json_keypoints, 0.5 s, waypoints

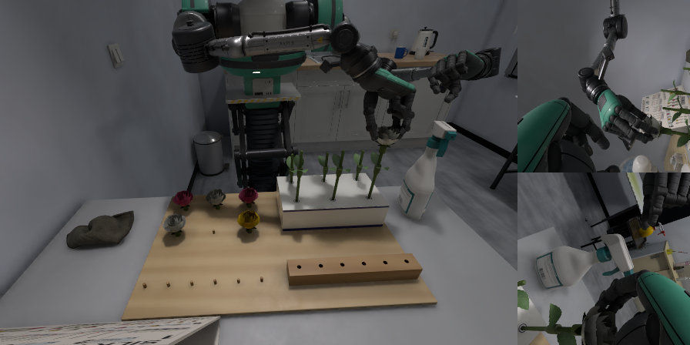R 494 225 1050, 39 6 -92, -17 99 -1, 42, tips 14 17 124, 24 74 125, 7 75 125, -10 43 56, -22 42 51. L 425 386 1108, 72 -52 -45, 25 81 -53, 10, tips 15 -29 124, 15 -65 125, 6 -43 74, -10 -40 66, -22 -39 59. Base. Camera 961 -97 1272, -84 6 -54, 9 100 -3
{"right": {"points": [447.5, 218.3, 1160.0, 499.3, 194.4, 1049.9, 488.7, 255.7, 1049.2], "thumb": [14.2, 17.3, 124.1], "index": [24.2, 73.9, 125.4], "middle": [6.6, 75.3, 125.1], "ring": [-10.1, 43.0, 55.8], "little": [-21.9, 41.8, 50.9]}, "left": {"points": [338.4, 448.9, 1162.7, 429.1, 398.7, 1100.4, 421.6, 374.2, 1116.5], "thumb": [14.7, -28.8, 123.9], "index": [14.9, -65.0, 125.4], "middle": [6.5, -43.2, 73.9], "ring": [-9.8, -40.0, 65.9], "little": [-21.5, -39.4, 59.3]}, "base": [0.0, 0.0, 0.000]}

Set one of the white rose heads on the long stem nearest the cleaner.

{"right": {"points": [463.5, 221.2, 1168.5, 499.3, 190.9, 1052.8, 491.0, 259.3, 1052.8], "thumb": [13.6, 13.2, 124.3], "index": [24.1, 76.7, 125.3], "middle": [6.5, 78.1, 125.3], "ring": [-10.2, 43.3, 55.6], "little": [-21.6, 41.8, 50.9]}, "left": {"points": [339.3, 449.2, 1162.5, 429.9, 398.7, 1100.3, 422.6, 374.8, 1116.1], "thumb": [14.7, -29.0, 123.9], "index": [14.6, -65.2, 125.3], "middle": [6.4, -43.3, 74.1], "ring": [-9.8, -40.0, 66.0], "little": [-20.9, -39.7, 58.4]}}
